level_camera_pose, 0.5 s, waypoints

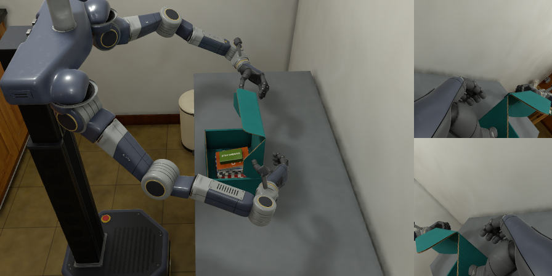R 184 992 937, -33 26 91, 94 -1 35, 57, tips 15 11 124, 21 83 126, 4 83 125, -13 83 121, -28 85 109. L 167 991 1300, -24 26 -94, -97 1 25, 57, tips 15 -11 124, 21 -83 126, 4 -83 125, -13 -83 121, -27 -85 110. Base. Camera 2044, 0 69 72, 100 0 0
R546748484467526591594499535057t500500500i500500500m500500500r500500500l500500500 L542748575476526406403501525057t500500500i500500500m500500500r500500500l500500500 B500500500

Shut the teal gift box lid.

R546748488467526591594499534057 L542748571477526406403501525057t500499500l500501500
